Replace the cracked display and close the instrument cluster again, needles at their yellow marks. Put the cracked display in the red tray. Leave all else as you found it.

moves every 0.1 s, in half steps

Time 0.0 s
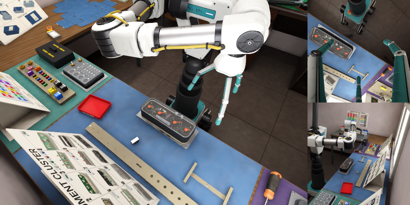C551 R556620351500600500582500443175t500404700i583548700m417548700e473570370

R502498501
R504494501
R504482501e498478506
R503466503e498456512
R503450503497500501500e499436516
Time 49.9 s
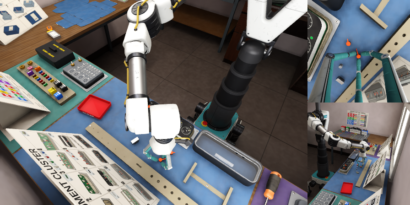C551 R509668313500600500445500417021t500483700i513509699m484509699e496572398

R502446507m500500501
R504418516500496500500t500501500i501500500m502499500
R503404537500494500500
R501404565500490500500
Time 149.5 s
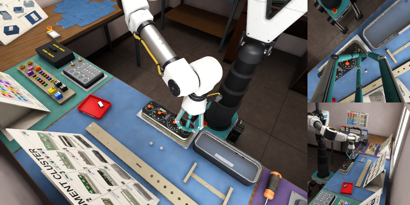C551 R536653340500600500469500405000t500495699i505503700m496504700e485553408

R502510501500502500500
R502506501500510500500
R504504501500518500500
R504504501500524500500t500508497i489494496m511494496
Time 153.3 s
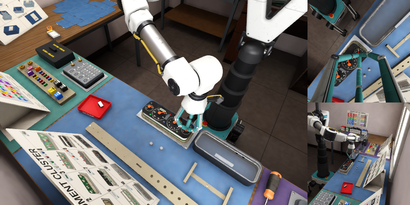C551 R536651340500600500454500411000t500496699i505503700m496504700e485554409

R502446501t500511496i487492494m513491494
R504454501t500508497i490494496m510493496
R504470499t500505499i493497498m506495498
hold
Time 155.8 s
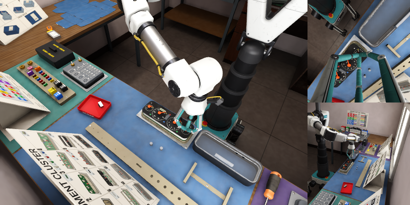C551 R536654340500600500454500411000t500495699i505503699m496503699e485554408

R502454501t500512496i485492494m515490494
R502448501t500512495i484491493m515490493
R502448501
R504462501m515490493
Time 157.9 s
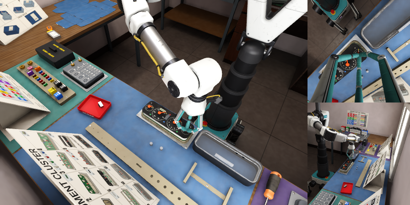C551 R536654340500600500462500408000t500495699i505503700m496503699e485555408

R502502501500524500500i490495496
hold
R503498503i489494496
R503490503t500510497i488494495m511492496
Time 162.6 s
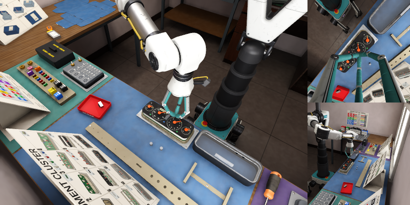C551 R521641351500600499456499410000t500495699i506503700m496504700e479547426

R386508591502492501500e481486630
R389524587502492501500
R408544574t500504498
R433562555500496500500
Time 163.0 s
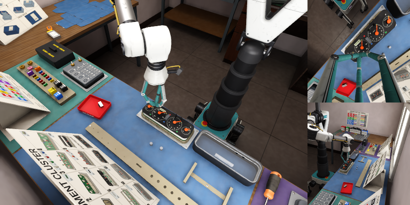C551 R502645366500600500460500408000t500495699i506503700m496504700e476546447

R463560532
R483544514
R496526505
R502520501
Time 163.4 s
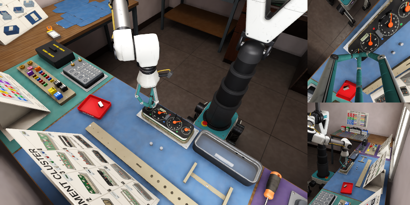C551 R497653370500600500461500408000t500495699i506503700m496504700e477549451

R504518501i494497498
R504522501
R504522501t500508498i490495496m510494497
hold
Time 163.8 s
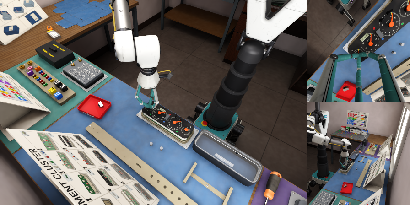C551 R497654370500600499461499408000t500495698i506503700m496503698e477550450

R502514501t500510497i488494495m511493496
R502496501t500511497i486493494m513492495
R508480496502498501500t500512497i485492494m514491495
R518464489
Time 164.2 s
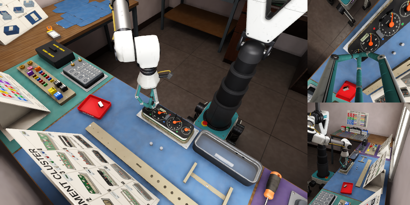C551 R497654370500600500461500408000t500496699i505503700m497504699e477550450

R537458476500496500500t500508498i489494496m511492496
R558470461500496500500t500509497i487493495m512491495
R564494457500494500500t500511496i486492494m513490494
R552518462t500512495i484491493m515490493e504510447
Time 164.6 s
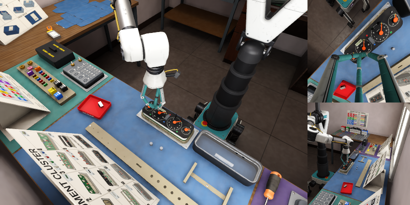C551 R505649364500600500463500407000t500496700i505503700m497504700e477549444

R534526477
R518518489
Rt500505498i493496497m506494497
Rt500504498i493497497m506495497
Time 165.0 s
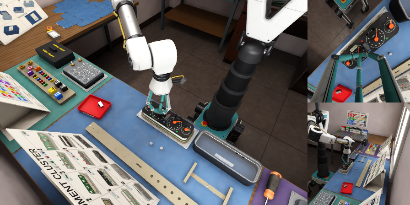C551 R509653361500600500464500407000t500496699i506503700m497504700e477550438

Ri493497497
Ri493497497
hold
R502502501
R502504501
R502508501
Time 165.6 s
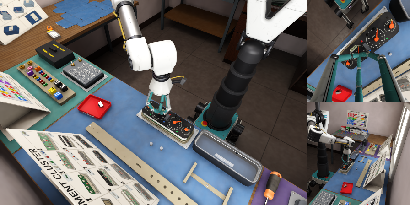C551 R509653361500600500464500407000t500495699i506503700m496504700e477551439

R502508501m506496497
hold
Rt500504498m506496498
R504504501500504500500t500507498i489495496m510494497
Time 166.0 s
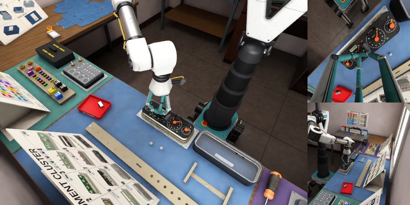C551 R509654361500600500464500407000t500495699i506503700m496504699e477551438

R504504501500508500500t500508498
R504504501500510500500
R504504501500512500500i489495496m510493496
Rt500508497i489494496
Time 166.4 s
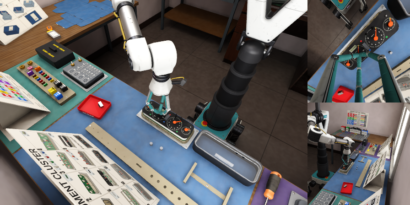C551 R509654361500600500460500408000t500495699i506503700m496504700e477551438

R504506501
R504510501
R504514501
R504520501
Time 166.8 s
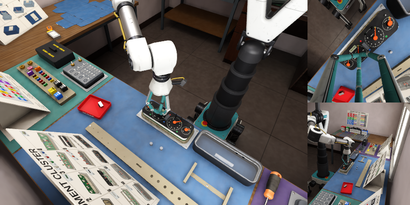C551 R509654361500600499458499409000t500495699i506502700m496503699e477551438

R503526503
hold
R503522503
R504506501
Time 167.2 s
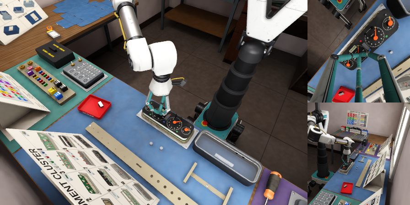C551 R509654361499600499458499409000t500495699i506503700m496503699e477551438

R506490500
R520478489502498501500
R539472474500496500500
R564474455500490500500t500510497i488494495m512492495
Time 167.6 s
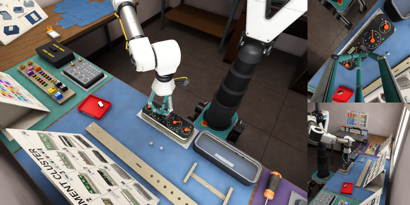C551 R512651359500600500459500409000t500495699i506503700m496503700e477551436

R578488443500488500500t500511496i486493494m513491494
R575502446500488500500t500512496i485492493m514490493e515506423
R562514456500492500500i484491493m515490493
R537512474
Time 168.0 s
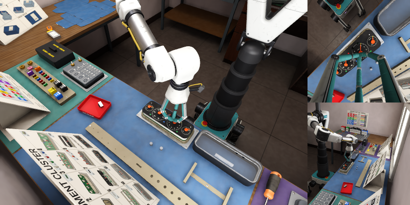C551 R523652350500600500465500406000t500496699i505503700m497504700e480552423

Rt500509497i488494495m511492495
Rt500505498i493497497m506495497
Rt500504498
Ri493497497
Ri493497497
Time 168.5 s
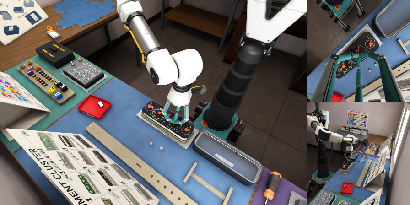C551 R524653349500600500465500406000t500495699i506503700m496504700e480552421

R504500501
R502504501
R502508501
R502508501m506496497
R504508501
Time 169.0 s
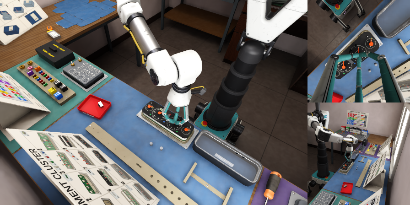C551 R524654349500600500465500406000t500495699i506503700m496504700e481553421

Rm506496498
R502504501500502500500t500506498i491496497m508495497
R502504501500508500500t500508498i489494496m510493497
R502504501500512500500
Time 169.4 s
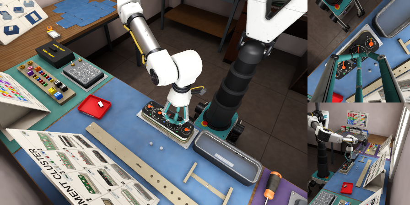C551 R524654349500600500464500407000t500495699i506503700m496504699e481553421

R504504501500514500500m510493496
R504506501500512500500
hold
R504508501502504501500t500508497
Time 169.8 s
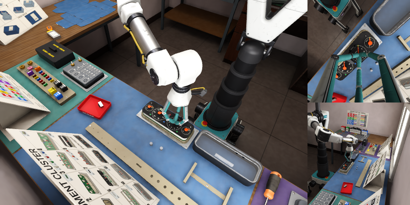C551 R524654349500600500458500409000t500496700i506503700m496503699e481553421

R502512501
R502516501
R502524501
R503526503
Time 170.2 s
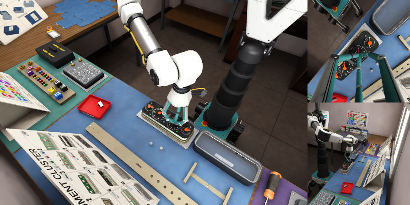C551 R524654349500600500457500410000t500495699i506502700m496503699e481554420

hold
R501516503
R502498501
R507482498500498500500
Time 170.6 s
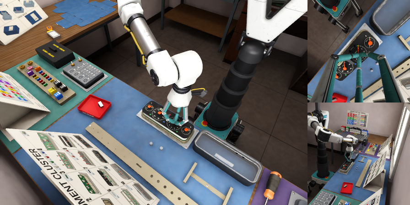C551 R524654349500600500457500410000t500495699i506503700m496503699e481554420

R518464491500496500500
R537460476500490500500t500509497i489494495m511492495
R558472461500484500500t500510497i487493495m512491495
R562496456500480500500t500511496i486492494m514491494
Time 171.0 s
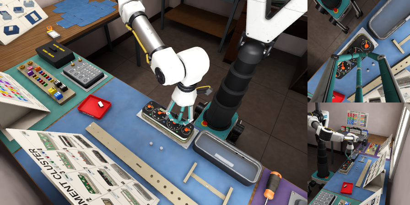C551 R529649346500600500462500408000t500496699i506503700m496504699e482552416

R552518462500484500500t500512495i484492493m515490493
R535524475500488500500i484491493
R518518489
Rt500505499i493496497m506494498
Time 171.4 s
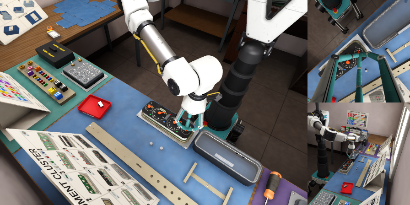C551 R536652340500600501469501405000t500496699i505503700m497504700e485554408

Rt500504499i493497498m506495498
Ri493497497
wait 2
R502502501
R502506501
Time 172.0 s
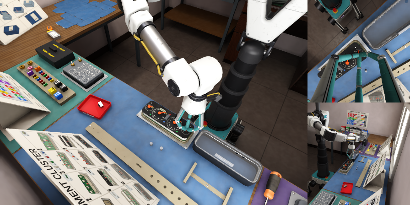C551 R536653340500600500469500405000t500495700i506503700m496504700e485555408

R502508501
R504508501
hold
R504504501500502500500m506496497
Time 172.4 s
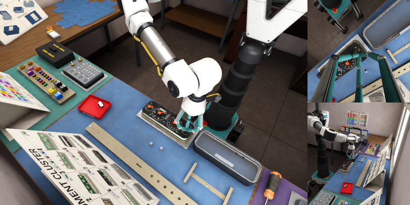C551 R536654340500600500469500405000t500495700i506503700m496504700e485555408

R504504501500510500500
R504504501500518500500t500504498
R504504501500526500500t500507497i489495496m510494496
R504504501500526500500t500508497m510493496
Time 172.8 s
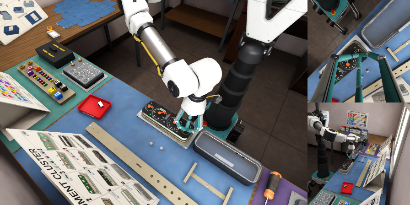C551 R536654340500600500463500407000t500495699i506503700m496504699e485556409

R502504501500520500500
hold
R504508501i489494495m510492496
R504512501
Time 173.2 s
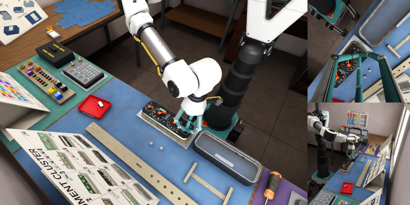C551 R536654340500600500454500411000t500496699i506503700m496504699e485556409

R504518501i489494496
R504524501
hold
R504522501
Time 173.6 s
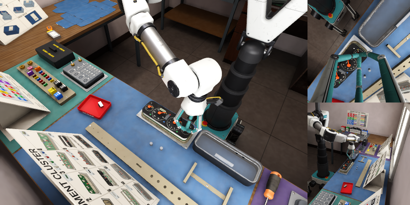C551 R536654340500600500454500411000t500495699i506503700m496503699e486556408

R504506501
R504492501
R504490501
R503490503
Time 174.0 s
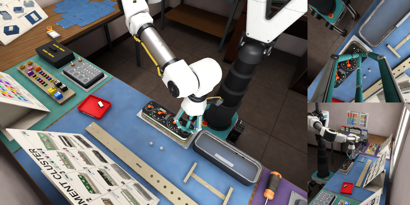C551 R536654340500600500454500411000t500495699i506502700m496503700e486556408

Rt500510497i488494495m511492495
Rt500511496i487493494m513491494
Rt500512496i485492494m514490494
Ri484491493m515490493
hold
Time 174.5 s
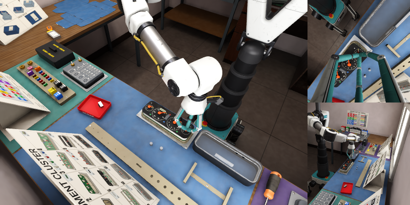C551 R536653340500600500454500411000t500496699i505502700m497504700e485556409

R503500499t500509497i488494495m511492495
R503508499t500505498i493497497m506495497
R502518501
R504526501t500505498i493497497
R504530501t500507498i491496496m508494497
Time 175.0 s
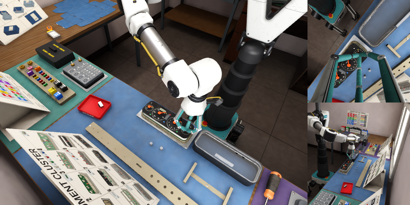C551 R536654340500600500454500411000t500495699i506503700m496504699e485556409

R502534501t500510497i487493495m512492496
R502534501m512491496
R502522501t500511497i486492494m514490495e503506499
R502500501t500512496i484491493m515489494
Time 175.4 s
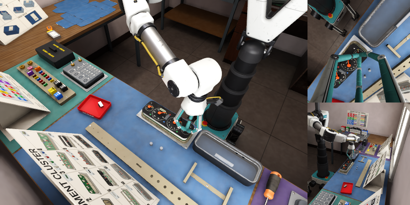C551 R536654340500600500454500411000t500496699i506503700m497504699e486556408

R502490501
R504488501m514490494
Rt500508498i489495496m510493497
R503492503t500509497i488494495m511492495
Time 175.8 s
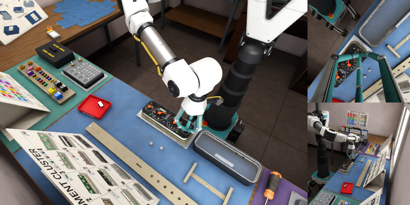C551 R536653340500600500454500411000t500496699i506502700m497504699e485555408

Rt500510496i486493494m512491494
Rt500511496i485492494m514490494
Rt500512496i484491493m515489493
hold
Rt500509497i488494495m511492495
R503502499t500504498i493497497m506495497
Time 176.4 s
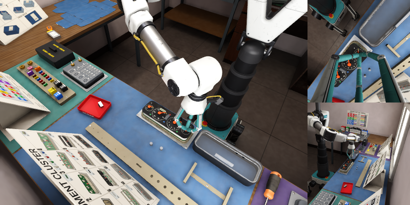C551 R536653340500600500454500411000t500496700i506502700m497504700e485555409

R503508499
R504516501i493497497m506495497
R504522501
R504526501m506496498
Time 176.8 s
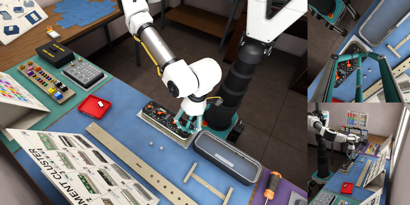C551 R536654340500600500454500411000t500495699i506503700m497504699e485556409

R504532501t500508498i489495496m509493497
R504540501t500508498
R502544501m510493497
Rt500509498i489494496
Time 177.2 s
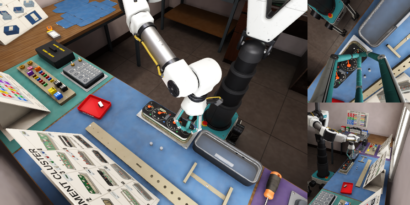C551 R536654340500600499454499411000t500495698i506503700m496504698e486556408

Ri488494496m511492497
Rt500510498i486493495m512491496
R504536501t500512497i485492494m514490495
R504526501i484491493m515490494
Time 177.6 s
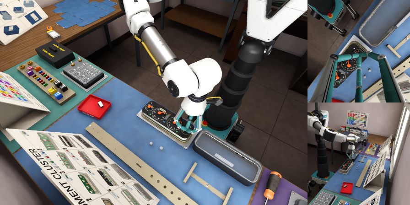C551 R536654340500600500454500411000t500495698i506503700m497504698e486556408

R502514501
R502502501
R504492501t500512496i484491493
R504482501m514490494
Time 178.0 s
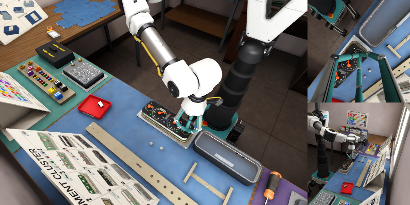C551 R536654340500600500454500411000t500496699i506502700m497504699e486556408

R503478503t500508498i489494496m510492497
R503480503t500509497i487494495m511491496
Rt500510496i486493494m513491494
R502496501t500512495i484492493m514490493
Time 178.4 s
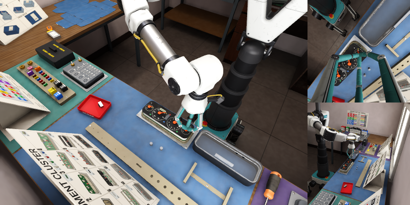C551 R536651340500600500454500411000t500496699i506503700m497504700e485554409

Ri484491493m515489493
hold
R502500501t500508497i488494495m510492495
R502506501t500504498i493497497m505495497
R502516501
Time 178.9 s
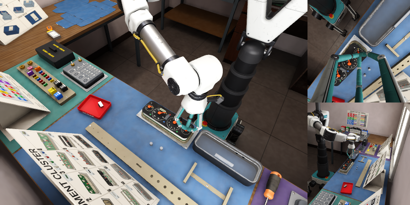C551 R536652340500600500454500411000t500496699i506502700m497504700e485555409

R504522501
R504526501t500505499
R504526499
R504530501t500507498i491496497m508495497
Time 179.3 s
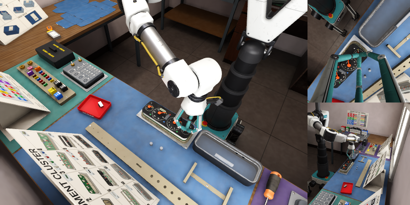C551 R536654340500600500453500411000t500495699i506503700m496504699e485556409

R502540501t500508498i489495496m510493497
R502546501t500508498
R502548501
hold
